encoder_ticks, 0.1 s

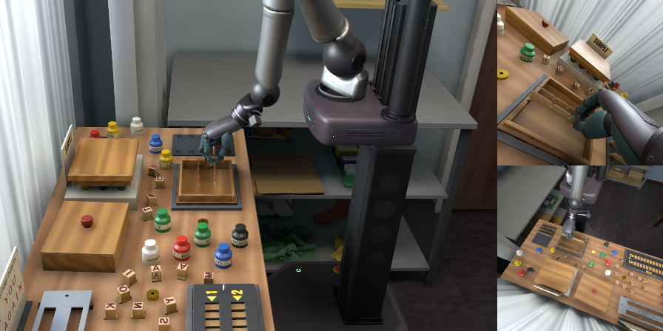R joints -30 40 -12 139 15 -37 11, 406 88 875, 7 0 -100, 100 -3 7, 0, tips 15 41 124, 23 54 126, 7 54 125, -10 43 56, -21 39 53. Torso joints 737. Base. Camera 465 1538 1693, -9 -86 -50, -100 8 5
1701,2501,1916,3634,2217,1624,2169,0,15,41,124,23,54,126,7,54,125,-10,43,56,-21,39,53,737,0,0,2048

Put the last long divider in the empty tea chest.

1764,2515,1944,3641,2136,1585,2213,0,17,58,118,22,45,122,5,47,121,-10,43,56,-20,39,53,737,0,0,2048
